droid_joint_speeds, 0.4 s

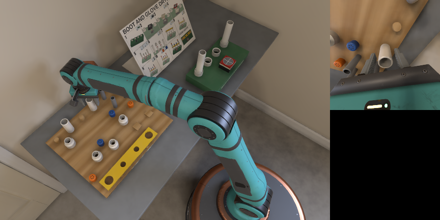R joints -26 25 81 0 74 62, 816 360 63, 0 0 -100, 60 80 0, 51. Base. Camera 156 432 989, 40 -30 -87, -60 -80 0

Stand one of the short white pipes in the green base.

[0.01, 0.01, -0.01, 0.02, 0.02, -0.01, 0.77, 0.000, 0.000, 0.000]
